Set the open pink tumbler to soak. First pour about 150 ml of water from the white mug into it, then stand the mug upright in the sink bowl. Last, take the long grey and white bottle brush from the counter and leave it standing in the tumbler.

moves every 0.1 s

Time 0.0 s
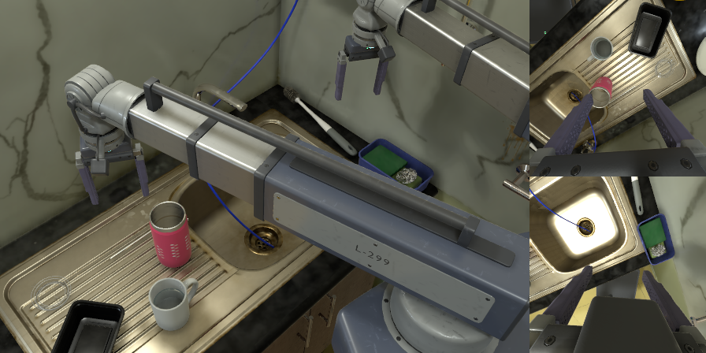C549 R554699486500600500598500522080e568636465 L435699411500600500403500477080e456636397

R501499500 L501499500
R503499499 L502499500500501500500
R506499496 L505499500499503500500
R511499492 L509499500498506501500
R518499488 L514498501497510501500
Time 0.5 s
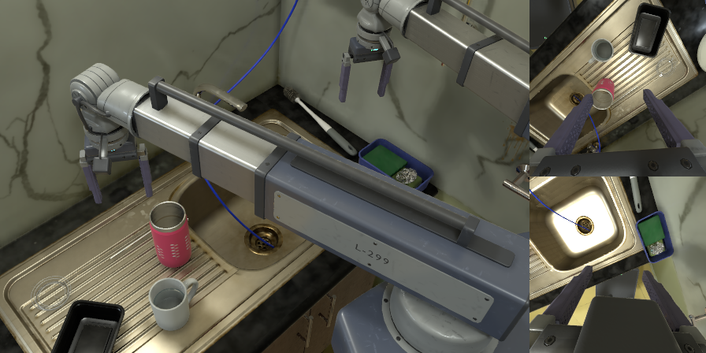C549 R557699483500600500598500522080e570636463 L437699411499600498401499484080e458636398

R525499484 L518498501495514502500
R531499480 L521498502495516502500
R534499478 L522498502495516501500
R535499476 L522497501494517501500
R535499476 L521497501494517502500
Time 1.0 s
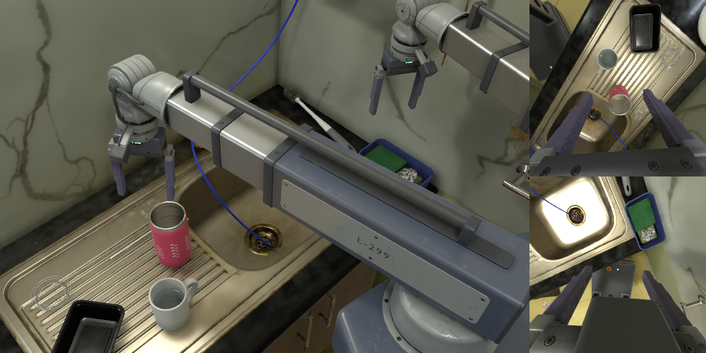C549 R574699472500600500598500522080e584636452 L448698411495599489401496514080e469636402

R535499476 L521497502494517502500
R536499476 L521497502494517501500
R536499476 L521497502495517501500
R535499476 L521497502495517502500
R535499476 L522496502494517502500
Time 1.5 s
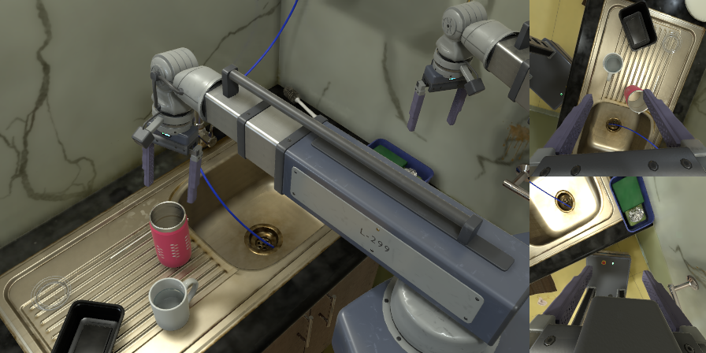C549 R592699459500600500598500522080e601636438 L459697412487597482410496544080e483636406

R535499477 L521496503494517501500
R534499477 L521496503495517501500
R530499479 L519496502495515501500
R526499483 L517496502495514501500
R519499488 L513497502496511501500
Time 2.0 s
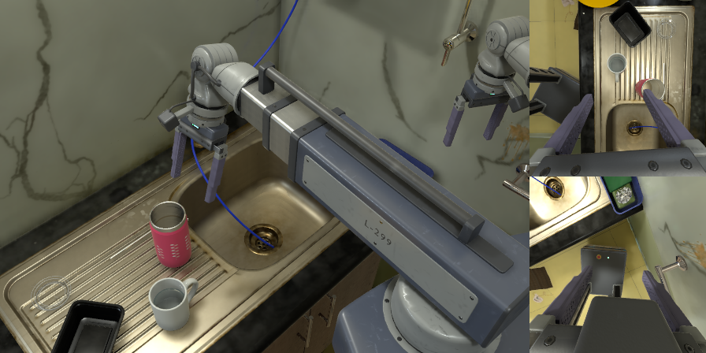C549 R608699448500600500598500522080e615636425 L469696414478595477427500568080e496636408

R512499494 L509498501498507501500
R505499498 L505499501499504500500
hold
R501499500 L500499500500500500500
hold
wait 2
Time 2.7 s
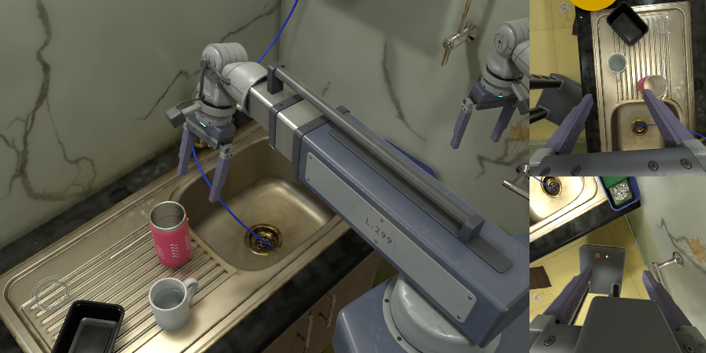C549 R610699447500600500598500522080e617636423 L470695414477595477430500571080e500636408

hold
L501499500
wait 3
R500500500 L500500500
R500503500e500504501 L500503500e500504500
R500508500e500508501 L500507500e500508500
R500512500e500513501 L501512500e500513500
R500516500e500516501 L501516500e501516500
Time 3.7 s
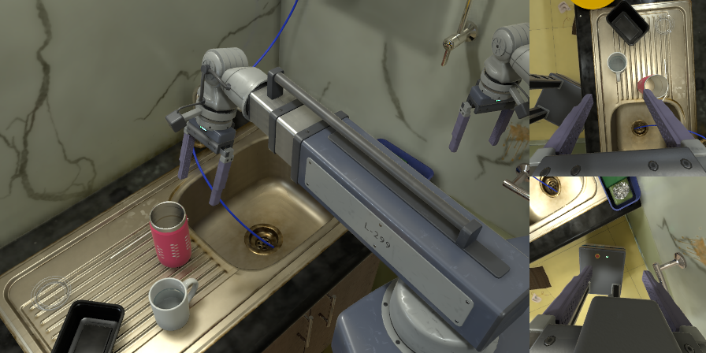C549 R610702447500600500598500522080e617639424 L470698414477595477430500571080e500639408

R501519500e500520501 L501519500e500520500
R501523500e500521501 L500522500e499521500
R500526500e500522501 L500526500e498522499
R500528500e500523501 L500528500e498523498
R500528500e500522501 L500527500e499522499
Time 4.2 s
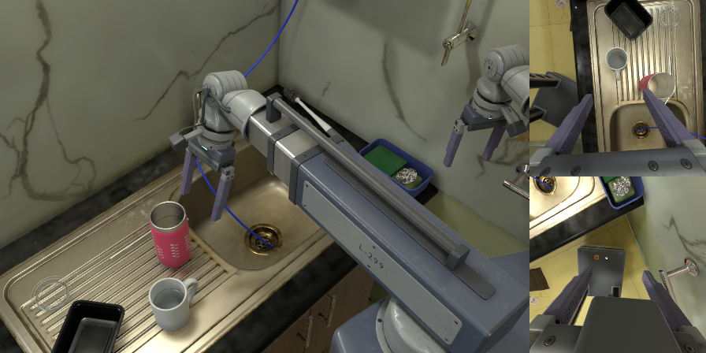C549 R610713447500600500598500522080e617651424 L470710414478595478430500571080e499651408

R501529500e500522501 L500527500e499522499
R501528500e500522501 L501526500e500522500
R500529500e500522501 L501527500e500522500
R500529500e500522501 L500527500e500522500
R500529500e500522501 L500527500e499522500
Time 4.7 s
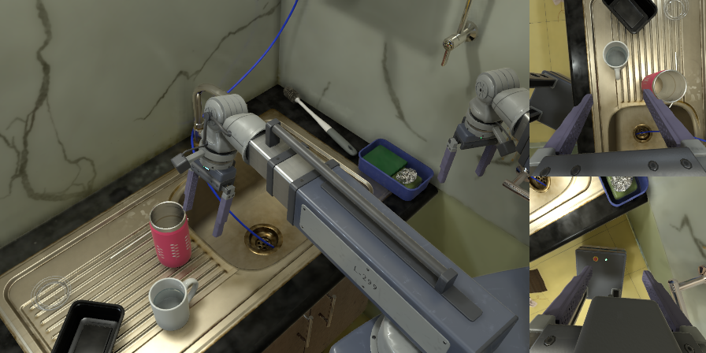C549 R610726447500600500598500522080e617663424 L470723414478595478430500571080e499663408

R500528500e500522501 L500527500e500522500
R500529500e500522501 L501527500e500522500
R501529500e500522501 L501527500e500522500
R501529500e500522501 L500528500e500522500
R500529500e500522501 L500528500e499522500
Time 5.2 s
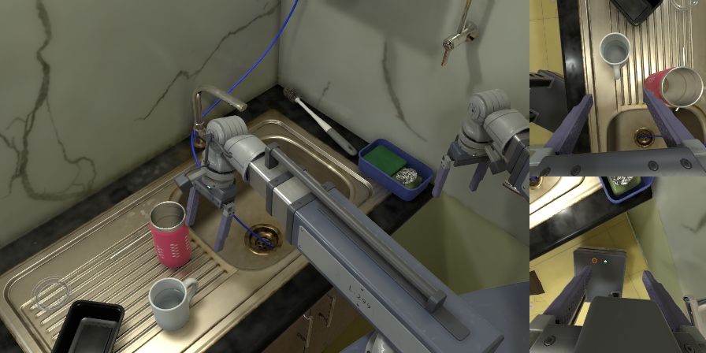C549 R610738447500600500598500522080e617676423 L470735414478595478430500571080e499676408

R500529500e500522501 L500528500e500522500
R500529500e500522501 L500527500e500522500
R501529500e500523501 L500527500e500523500
R500528500e500522501 L501527500e500522500
R500528500e500522501 L501526500e501522500
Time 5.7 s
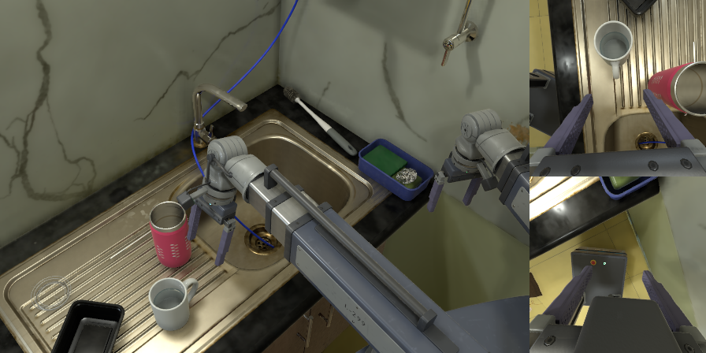C549 R610751447500600500598500522080e617688424 L470748414478595478430500571080e499688408

R500528500e500522501 L500527500e500522500
R501528500e500522501 L500527500e500522500
R501528500e500522501 L500527500e500522500
R500528500e500522501 L501527500e500522500
R500528500e500522501 L501526500e500522500
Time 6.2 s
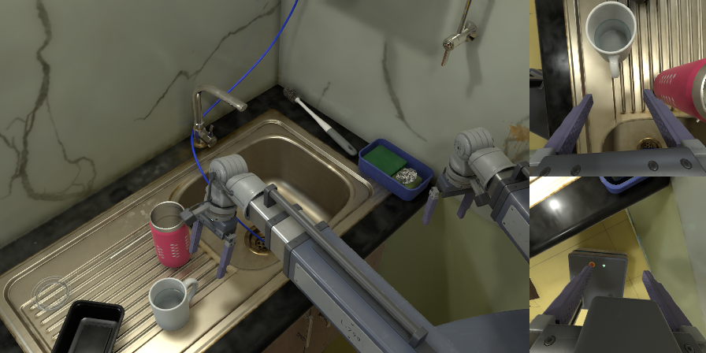C549 R610763447500600500598500522080e617701423 L470760414478595478430500571080e499701408

R500528500e500522501 L500527500e500522500
R500528500e500523501 L500526500e500523500
R500525500e500522501 L500524500e501522501
R500521500e500522501 L500520500e502522502
R501516500e500516501 L500515500e501516502
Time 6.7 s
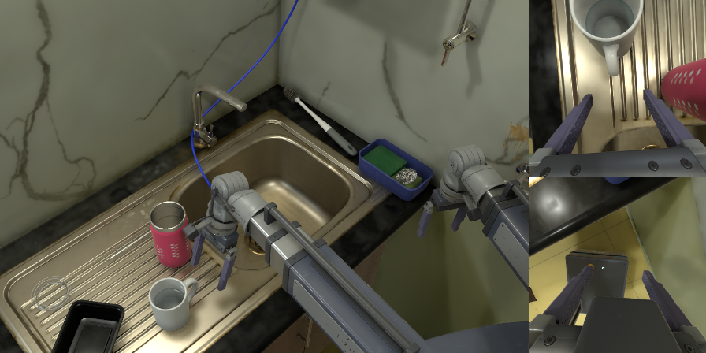C549 R610776447500600500598500522080e617713424 L470772414477595477430500571080e500713408

R501509500e500509501 L501508500e501509501
Re500504501 L501503500e501504500
R500500500 Le500501500
hold
hold
L499499500500500500470
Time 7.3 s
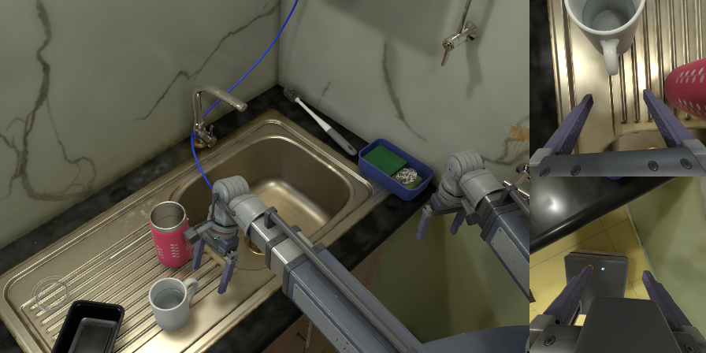C549 R610778447500600500598500522080e617716424 L470775414477595477430500571080e500716408

L496499495
L491499490
L487499485
L486499484
L488499486
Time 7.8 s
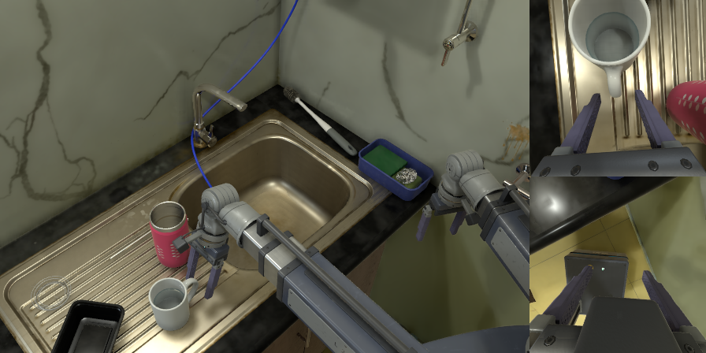C549 R610778447500600500598500522080e617716424 L465775408477595477430500571050e496716404

L490499489
hold
L499499498
hold
L500499500500501500460
L500499500500501500460
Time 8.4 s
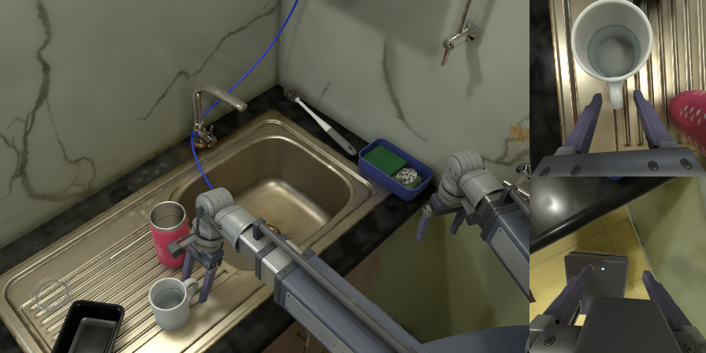C549 R610778447500600500598500522080e617716424 L463775405477595477430500572050e494716401

L500499500500500500460
hold
L501499500500500500460
hold
hold
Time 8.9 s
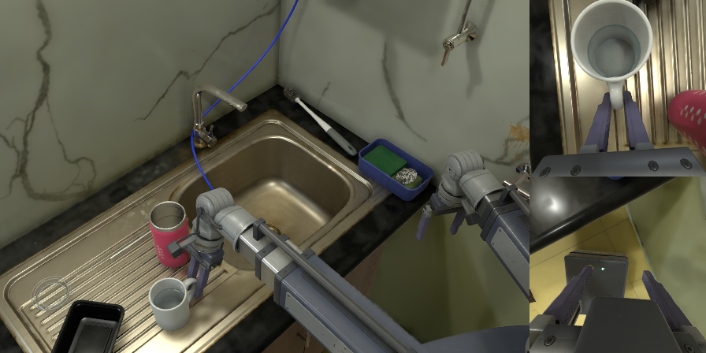C549 R610778447500600500598500522080e617716424 L463775405477595477431500572014e494716401

hold
L500499500
hold
hold
hold
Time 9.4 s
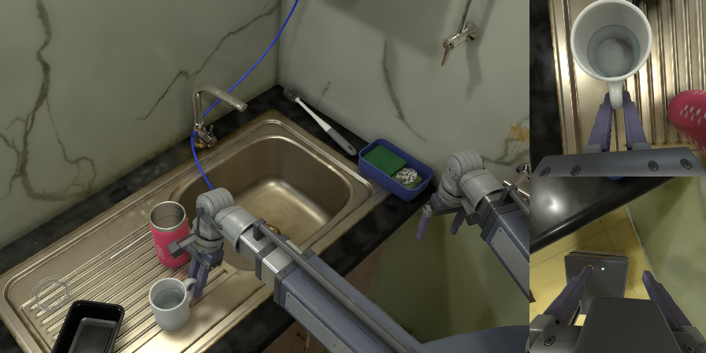C549 R610778447500600500598500522080e617716424 L463775405477595477431500572014e494716401

R500498500 L500498500
R500494500e500495501 L500494500e500495501
R500488500e500488501 L500487500e500488501
R501481500e500482501 L500480500e501482501
R501476500e500479501 L501473500e503479503
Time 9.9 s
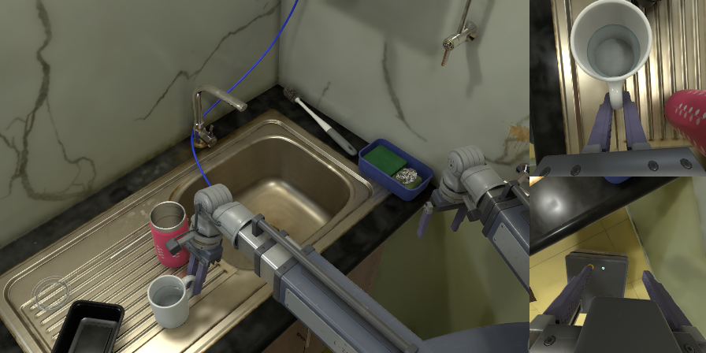C549 R610774447500600500598500522080e617711424 L463771406478595478431500572014e494711401

R501472500e500477501 L501469500499500502500e504477504
R500469500e500477501 L501467500e505477504
R500470500e500478501 L500469500e502478503
R501470500e500477501 L500469500500500499500e500477502
R501470500e500477501 L500470499e500477502
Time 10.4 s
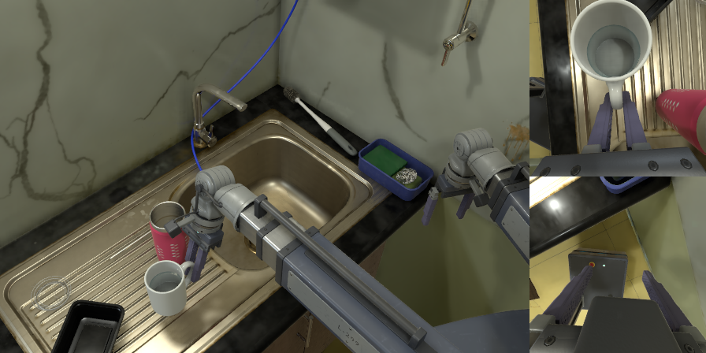C549 R610761447500600500598500522080e617699424 L463758406476594476430500572014e495699402

R501469500e500477501 L501469500e501477501
R500470499e500478501 L501470500e502478501
R500470499e500478501 L501469500e502478501
R500471500e500478501 L500470500e501478500
R501470500e500477502 L500469500e501477500
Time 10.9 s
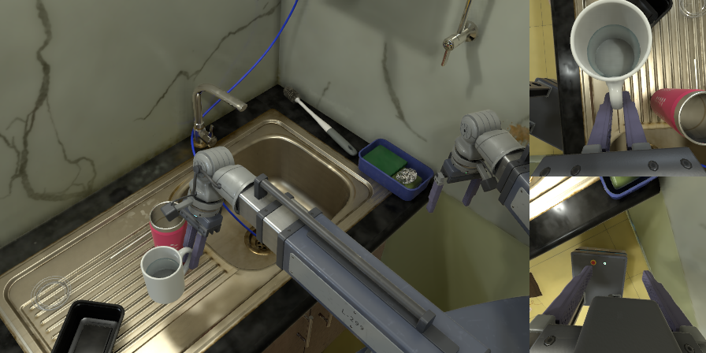C549 R610749447500600500598500522080e617686423 L463745406476594476431500572014e495686402

R501470500e500477501 L501469500e501477500
R501470500e500478501 L501470499e502478500
R501471500e500478502 L501470499e501478500
R501474500e500478501 L500474500e499478499
R500480500e500481501 L500479500e499481499
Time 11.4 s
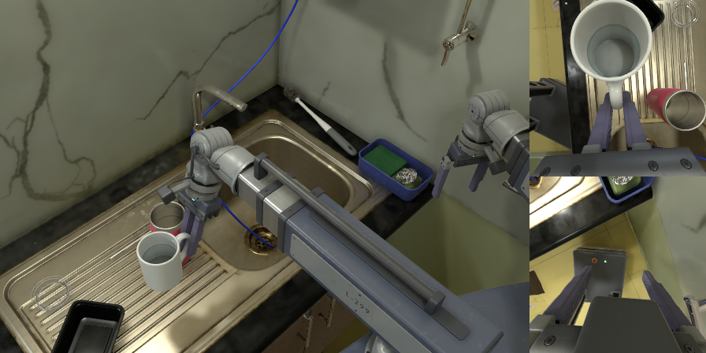C549 R610736447500600500598500522080e617674423 L463733405476594477431500572014e494674402

R500489500e499489501 L501488500e499489499
hold
hold
L500498500
hold
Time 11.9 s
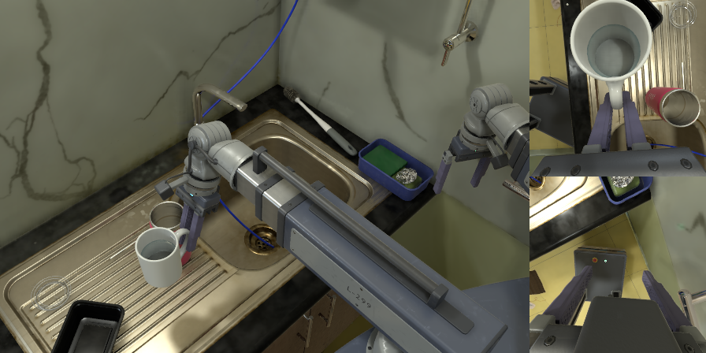C549 R610734447500600500598500522080e617671423 L463730405477595477431500572014e494671401

hold
L506498505
L513498511
L521498520
L527498528
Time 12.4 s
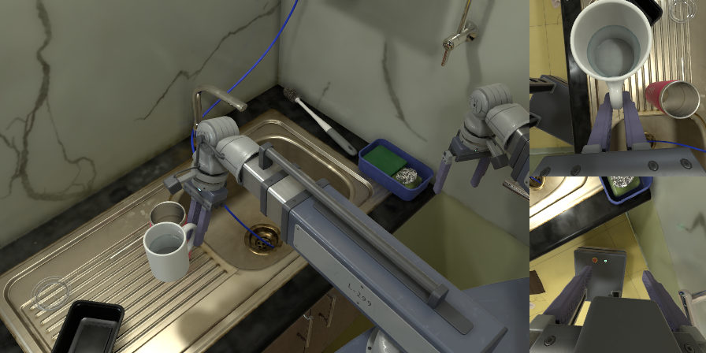C549 R610734447500600500598500522080e617671423 L468730410477595477430500572014e498671405

L531499537501501500500
L532500544502502498500
L529502549503503496500
L525503552505504495500
L518504552507505493500
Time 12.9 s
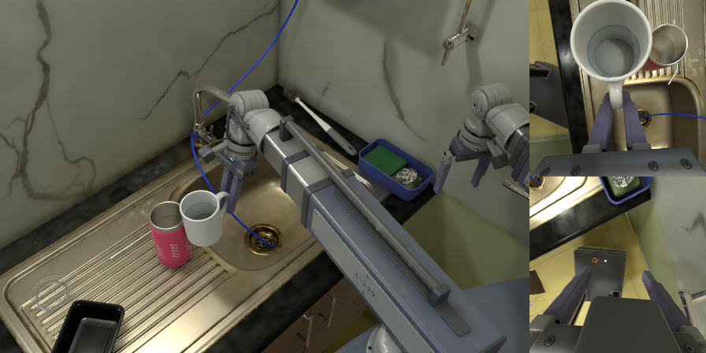C549 R610734447500600500598500522080e617671423 L483732433481597483433500575014e507671422

L512504552509505490500
L504503545510506488500
L497501536511506487500
L490498524511505486500
L486495515511504485500
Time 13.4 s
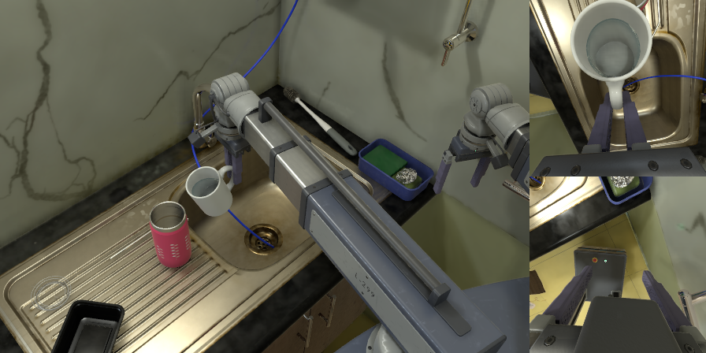C549 R610734447500600500598500522080e617671423 L485734455504600502441500581014e495671432

L484492506511503485500
L485490500510501487500
L487489496508500489500
L490489495506500491500
L494491496504500494500
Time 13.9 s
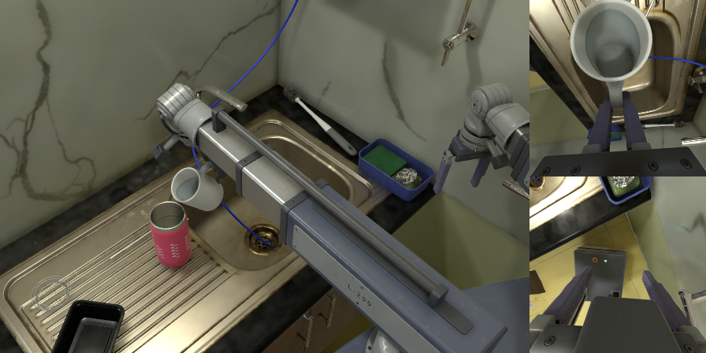C549 R610734447500600500598500522080e617671423 L477730456529594520443500582014e476671425

L498493497502500497500
L500495498501500499500
L500497499
hold
hold
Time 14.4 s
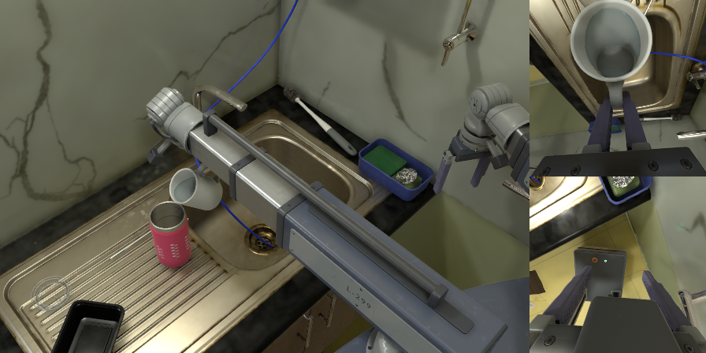C549 R610734447500600500598500522080e617671423 L477729455533592522443500582014e473671423

hold
hold
L499495498501500499500
L497492497503500496500
L494489496505500493500
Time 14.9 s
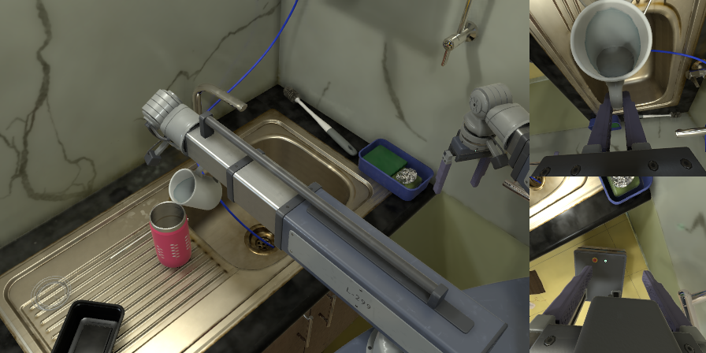C549 R610734447500600500598500522080e617671423 L476727455536590525443500582014e471671421

L493487495506500492500
L493487494505500493500
L495488495504500494500
L496490496503500495500
L496491497503500497500
